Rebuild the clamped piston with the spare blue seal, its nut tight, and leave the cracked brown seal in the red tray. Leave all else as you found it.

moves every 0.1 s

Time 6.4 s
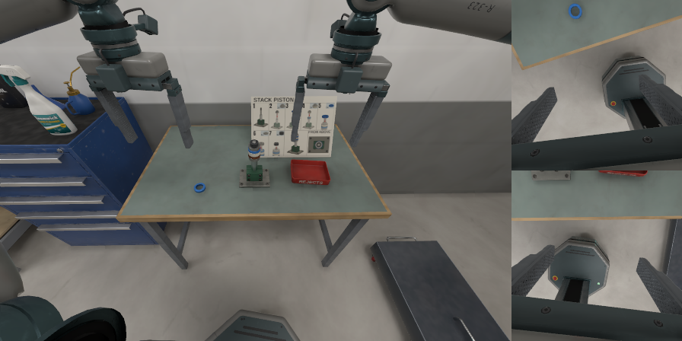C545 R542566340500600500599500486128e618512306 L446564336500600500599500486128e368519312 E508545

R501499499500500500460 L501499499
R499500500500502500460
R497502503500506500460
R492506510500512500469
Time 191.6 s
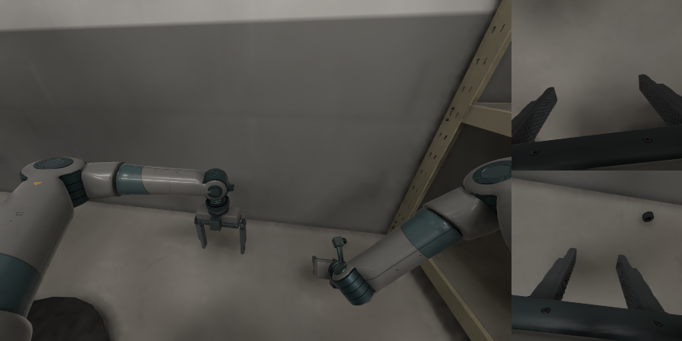C529 R565657360511571570599500485062e615546315 L473637357500600500599500485128e392555336 E509529

hold
R506502505500499500496e511508494
R512505510e522515488
R519510516500498500500e538527478
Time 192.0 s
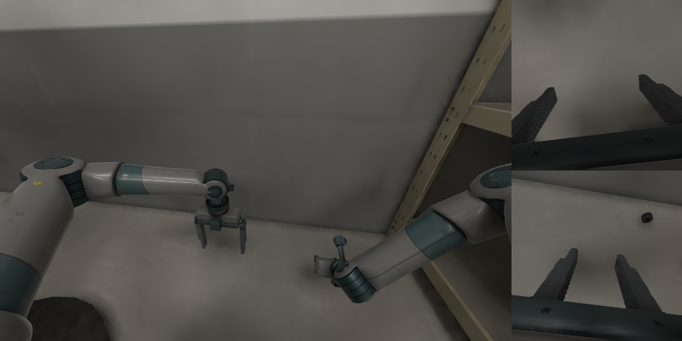C529 R568659362510571570599500485058e618548314 L473637357500600500599500485128e392555336 E509529

R522512520e555552462 Le500501500
R527514524500497500500e565571447
R533515526501497500500e561575441
R538515528501497500500e543556451
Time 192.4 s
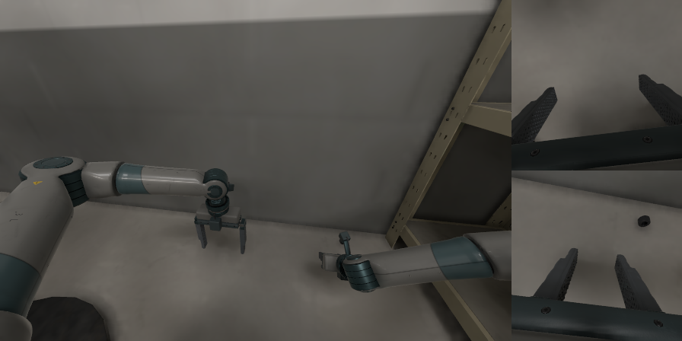C529 R576664370508572569599500488058e636567300 L473637357500600500599500485128e392555336 E509529

R539516529502497500500e527535465
R537516530501496500500
R535516529501496500500
R534516529501496500500
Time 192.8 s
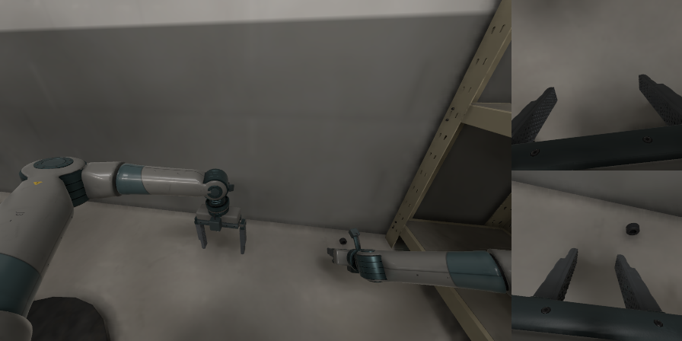C529 R589670379506571570600500492058e643575291 L473637357500600500599500485128e392555336 E509529

R534517528e504512492
R535517528501497500500e503513493
R535516528500497501500e500512497
R535516529500496500500e498512499
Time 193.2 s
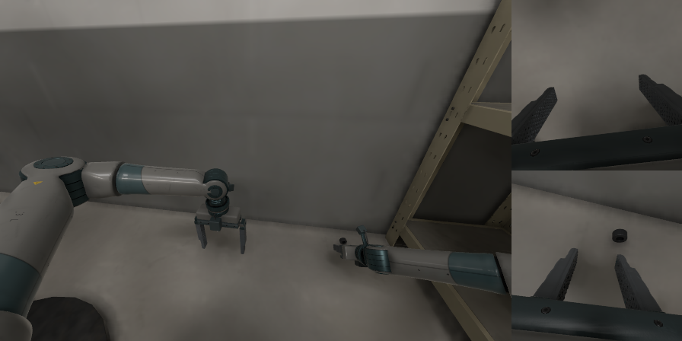C529 R600676389503571570600500496058e644579289 L473637357500600500599500485128e392555336 E509529

R534515529e496514500
R531514526501497500500e495517501
R525511521e496517499
R517507514e497513499
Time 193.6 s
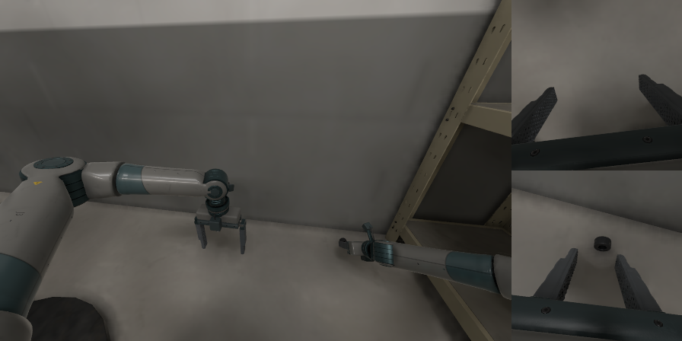C529 R610681397500571571600501499058e643583289 L473637357500600500599500485128e392555336 E509529

R509503507500499500500e498508500
Re498503502
hold
hold
hold
